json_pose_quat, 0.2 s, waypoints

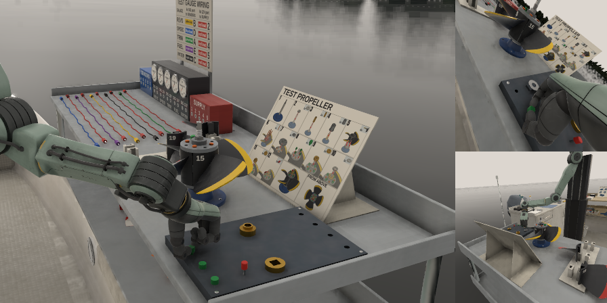R 530 -314 905, 5 3 -100, 87 49 6, 2, tips 22 40 128, 24 69 130, 8 53 83, -13 49 74. Base. Camera 169 -1185 1466, 43 84 -33, 89 -45 1
{"arm": {"position": [0.530, -0.314, 0.905], "rotation": [0.016, 0.504, 0.863, 0.026], "gripper": 0.002, "thumb": [0.022, 0.040, 0.128], "index": [0.024, 0.069, 0.130], "middle": [0.008, 0.053, 0.083], "ring": [-0.013, 0.049, 0.074]}, "base": [0.000, 0.000, 0.000]}

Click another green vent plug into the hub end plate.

{"arm": {"position": [0.531, -0.313, 0.922], "rotation": [0.016, 0.504, 0.863, 0.027], "gripper": 0.000, "thumb": [0.023, 0.047, 0.125], "index": [0.025, 0.062, 0.127], "middle": [0.008, 0.053, 0.079], "ring": [-0.013, 0.050, 0.071]}}
